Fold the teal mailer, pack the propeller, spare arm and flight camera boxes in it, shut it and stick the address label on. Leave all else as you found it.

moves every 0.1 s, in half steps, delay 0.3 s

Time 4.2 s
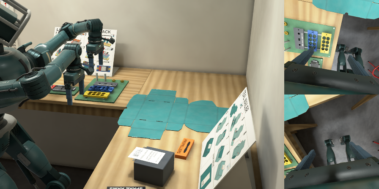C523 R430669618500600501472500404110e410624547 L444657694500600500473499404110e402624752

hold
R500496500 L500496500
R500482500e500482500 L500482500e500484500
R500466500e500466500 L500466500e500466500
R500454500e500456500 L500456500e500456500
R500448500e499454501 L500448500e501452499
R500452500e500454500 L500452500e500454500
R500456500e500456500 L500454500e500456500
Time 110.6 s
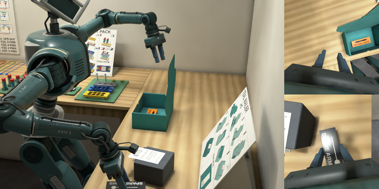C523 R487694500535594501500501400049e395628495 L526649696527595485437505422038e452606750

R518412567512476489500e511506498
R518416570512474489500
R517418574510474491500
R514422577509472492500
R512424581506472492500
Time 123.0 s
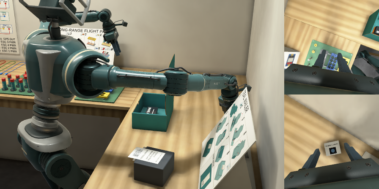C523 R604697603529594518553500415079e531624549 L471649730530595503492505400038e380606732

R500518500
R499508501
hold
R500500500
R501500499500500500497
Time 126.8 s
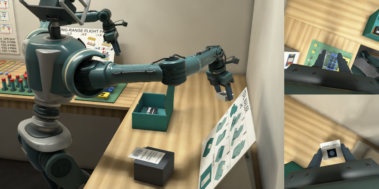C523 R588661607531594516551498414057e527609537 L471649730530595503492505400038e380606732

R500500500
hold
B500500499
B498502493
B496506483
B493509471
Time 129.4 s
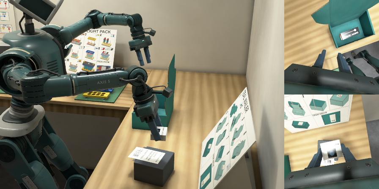C523 R515659516534594494483500401057e424608500 L507649684525595483430505429038e439606744

R486502594500502500500
R486498603e532484523
R485494608e538478530
R488490608500500503500e544480536
R490492604e545480540
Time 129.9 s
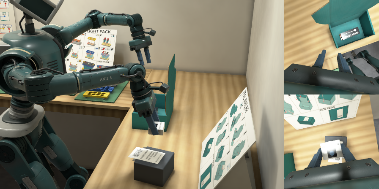C523 R513660537534594494482500402057e429607503 L507649683525595483430505429038e439606744

R493494604
R493498607
R496502605
R498506605500502500500e551488564
R501510608e551488573
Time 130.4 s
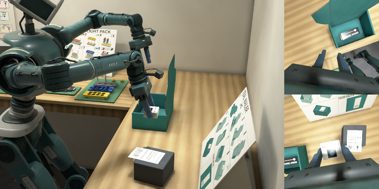C523 R510658563533594493482499402057e441602514 L507649683525595483430505429038e439606744

R500514606e548494576
R500520606e545500578
R501524605
R504526602501500501500
R506528601
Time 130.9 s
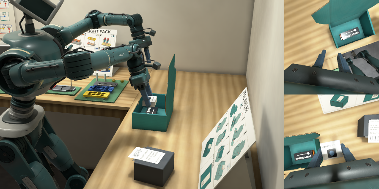C523 R510661595533594492480499402057e455600534 L507649684525595483430505429038e439606744

R506534601
R506538601501500499500e520522590
R507538597e514524593
R509538592e507528591
R507534575e504526581
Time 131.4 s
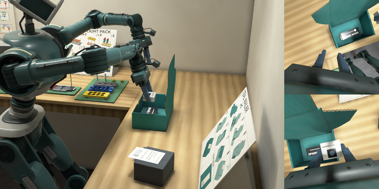C523 R511669620533594493480499402057e463606559 L507649683525595483430505429038e439606744

R503524554501502499500
R502512528
hold
hold
hold
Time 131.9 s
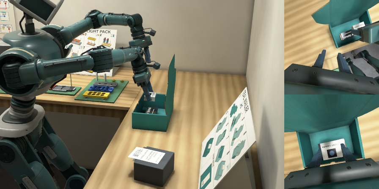C523 R513677640533594493479500402057e464611577 L507649684525595483430505429038e439606744

hold
hold
R503500500
hold
hold
hold
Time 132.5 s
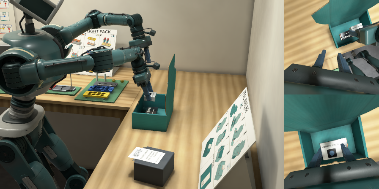C523 R513677640533594493479500402057e464611577 L507649684525595483430505429038e439606744

R500514500
R500532500
R500552500
R500560500
R500556500
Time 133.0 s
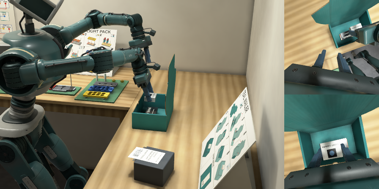C523 R513681640533594493479500402057e464613577 L507649684525595483430505429038e439606744

R500544500
R500528500
R500518500
R500508500
R500504500500500500517
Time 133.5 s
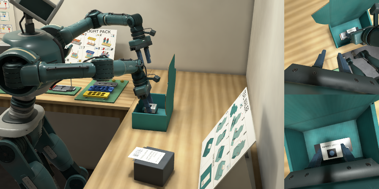C523 R513694640533594493479500402057e464621579 L507649684525595483430505429038e439606744

hold
hold
hold
hold
hold
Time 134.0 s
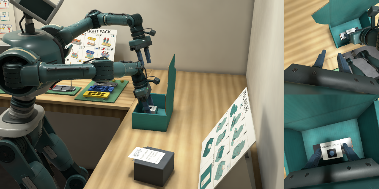C523 R513695640534594493479500402074e464622579 L507649684525595483430505429038e439606744

R500476500e500480500 L514498492503506503500e501500501
R500448500e500464494 L533496486507514505500e537488469
R500420494499498501500e499452487 L562486481510522507500
R499402487498494504497e498444480 L584474480510528507500
R498396474497484508500 L596472480510530507500
R499404457494474511500 L594476484510530507503
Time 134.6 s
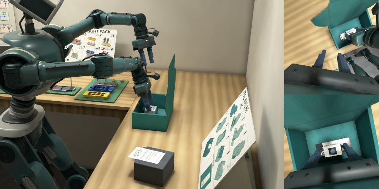C523 R513685640533594493480500402074e464615577 L514647681520597484423506436038e447603738

R502418449494470514497 L584490488510528507500
R504426448494472514500 L574502489511526509500
R505428444494472511497 L557516494508522509500
R507426434494468511500e489466453 L536528497508518509500
R512424424495464513497e487468450 L518528499507512505500
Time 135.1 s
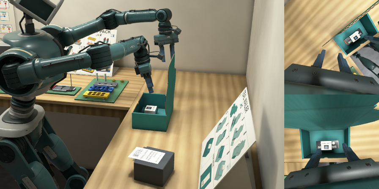C523 R513658628524597495504494400065e463604566 L539643677507599489408502462041e465601711

R516426420497464511500e486474453 L507514499504506502500
R520438422500464508497e488484457
R525448423500462508500
R527466429501462507497
R531482436501462504500
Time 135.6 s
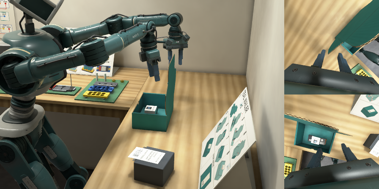C523 R517640609515599499534494406059e460596553 L543647677502600492405500469041e470604700

R530512453501462504497
R529542476500462506500
R526558495501466504497
R518558511500474503500
R509542510499486501497
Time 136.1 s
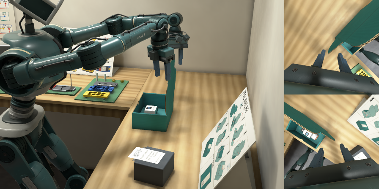C523 R524640595508600505565499424053e460600549 L543647676503600492405500469041e470604700

hold
R501502501500498500497
hold
R500500500500500500497
R500506500500502500496 L501506499
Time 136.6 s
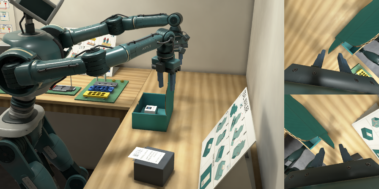C523 R527649596505600506575500434044e462605552 L543647676503600492405500469041e470604700

R501516501e497498497 L501516499
R501532501e502510496 L502532496
R503544503e503522494 L502544496
R503544503500500500490e502520496 L503542497500500500489
R501528501 L503526497
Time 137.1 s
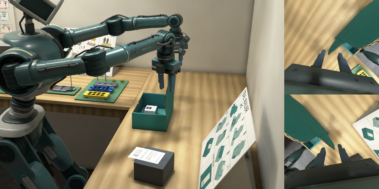C523 R527652596505600506574500433040e462606552 L543651676503600492405500469041e470606700

R499514501 L501512499
L500502500
R500502500
hold
R500500500500500500487 L500500500500500500486
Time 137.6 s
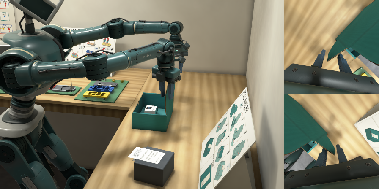C523 R527659597506600506574500433030e462609551 L544657675503600492405500469032e471609701

hold
hold
hold
R493500504500500497490 L492500500499500499492
R476500509499500493500 L474500502499500493500
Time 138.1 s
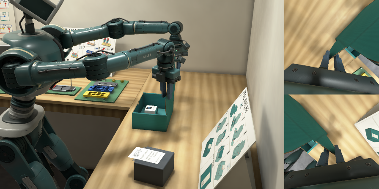C523 R527659597505600506574500433017e462609551 L544657676503600492405500469016e471609701

R465502513498504491495 L462500503498496489500e471488578
R464502517498510491500 L459502500496490490500e470488568
R472502517500520494500 L468502494495480494500e477490546
R484502518503530497500 L478502488496470498495
R488502519504534499500 L482502486496464498500
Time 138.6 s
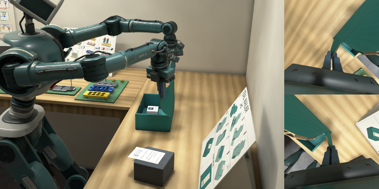C523 R521659600512599505572495431002e461608545 L537657676509599491406506466006e465607715

R489502518503536497500 L485500489496462498500
R489502518503538497500 L485500487496462498500
R491502517504538499500 L485500487496462498500
R491502517504536499500 L485500487494464500500
R491502517504536499500e502490511 L486500488494464500500
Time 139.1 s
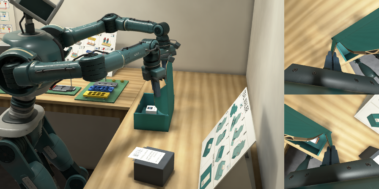C523 R518660603517599502546494412002e460607545 L532658674514599492422506438002e462606720

R492502518504536499500 L488502487494464497500
R494504517504538496500 L489502485493462495500
R495504518506536495500 L491502484493464495500e493492507
R496504517506536495500 L489502485492464497500e494492505
R498504518506536495500 L489502485490464495500e494492505
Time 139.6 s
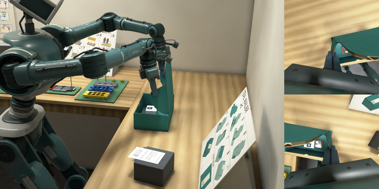C523 R515661608520598498509496401002e461606547 L528659670519598494451504413002e461605722

R498504518506536495500 L489502485492464494500
R495504518506536495500 L491502484492464494500
R495504515506536495500 L491502484490464495500
R492510515503530489500 L488506490491472490500
R484516512501520480500e499490501 L480514496490482480500
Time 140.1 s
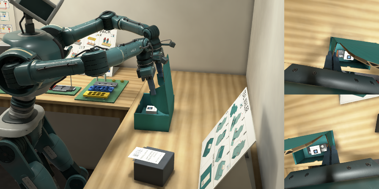C523 R515661612525597495478500402002e462605551 L526659667525597495481500402002e459603723

R476522509497508473500e496488493 L477518502490492471500
R473526506494502467500e496490493 L474522505492498467500
R474530505493498466500 L474526505492502464500
R476532503493498466500 L476530506493504466500
R479532503490496466500 L479530506493506466500
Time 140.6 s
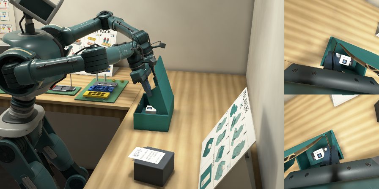C523 R509666615547587488464507407002e461603552 L520664666549587492495494400002e454605731

R482534501489494467500 L481530506494508467500
R483536499486492467500 L483532505496510466500
R486536497486494467500e508514539 L486534505496510466500e476540524
R490532498487494471500 L487530504497510470500
R493526498488496478500 L491522502498508477500
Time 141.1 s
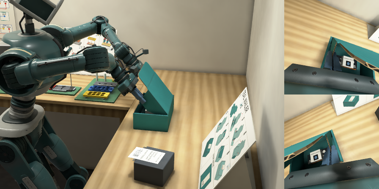C523 R504674615571568484471507404002e462605556 L515672668572568487488494401002e446615741

R496516498493498487500 L494514500499506487500
R499508499497500494500 L496506498499504496500
hold
hold
hold
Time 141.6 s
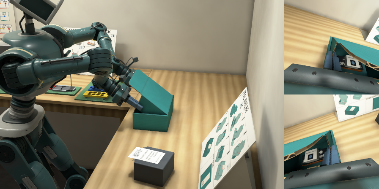C523 R502679615583553482476504403002e464608563 L513677669584552484484496401002e443622743

L501498499500504503514
hold
hold
hold
L491496502499500499504
L471488507497498497500
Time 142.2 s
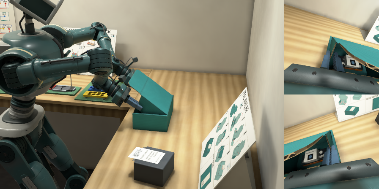C523 R502679615583552482476504403002e464608563 L513677669583553483482496402016e442622744

L462476530501498501509
L470464562507500507500
L492462580509502516509
L515466581510502523500
L535474565510502532508
